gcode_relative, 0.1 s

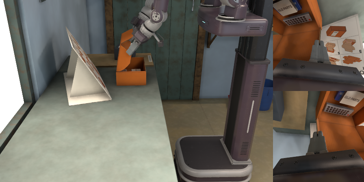R 527 -69 184, 57 20 -79, -43 90 -9, 2. L 521 185 183, 58 -19 -79, 41 91 8, 2. Base. Camera 496 1470 574, 0 -91 -42, -100 1 -1

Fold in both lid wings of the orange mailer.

T1 G91 G1 X-1.7 Y2.3 Z-0.8 A0.5 B-0.5 C-2.2 S0.0
T2 G91 G1 X-1.7 Y-1.7 Z-0.3 A-0.3 B-0.4 C2.6 S0.0
